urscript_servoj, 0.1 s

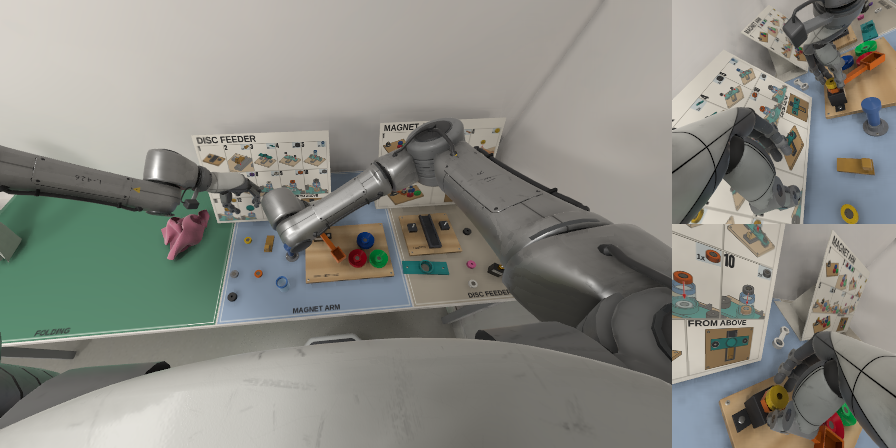R joints 75 17 -99 108 57 -106 166, 517 13 83, 1 1 -100, 58 -82 0, 33, tips 14 21 134, 26 71 136, 7 69 135, -11 46 62. L joints 87 69 -128 113 37 -3 45, 576 239 132, 0 -1 -100, -51 86 -1, 41, tips 14 -22 134, 25 -79 136, 7 -80 135, -11 -43 71. Torso joints 809. Base. Head -5 57. Camera 126 -4 694, 54 -5 -84, -9 -100 0
servoj([1.3010, 0.2963, -1.7257, 1.8800, 0.9898, -1.8514, 2.9026]) # right
rq_move(174) # right
set_thumb([0.014, 0.021, 0.134]) # right
set_index([0.026, 0.071, 0.136]) # right
set_middle([0.007, 0.069, 0.135]) # right
set_ring([-0.011, 0.046, 0.062]) # right
servoj([1.5210, 1.1971, -2.2259, 1.9762, 0.6465, -0.0444, 0.7794]) # left
rq_move(153) # left
set_thumb([0.014, -0.022, 0.134]) # left
set_index([0.025, -0.079, 0.136]) # left
set_middle([0.007, -0.080, 0.135]) # left
set_ring([-0.011, -0.043, 0.071]) # left
set_torso([0.809])
set_base([0.000, 0.000, 0.0000])
set_head([-0.0875, 0.9944])

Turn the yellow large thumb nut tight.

rq_move(165) # right
set_thumb([0.014, 0.023, 0.134]) # right
set_index([0.026, 0.075, 0.135]) # right
set_middle([0.007, 0.075, 0.135]) # right
set_ring([-0.011, 0.043, 0.069]) # right
rq_move(154) # left
set_base([0.000, 0.000, -0.0002])
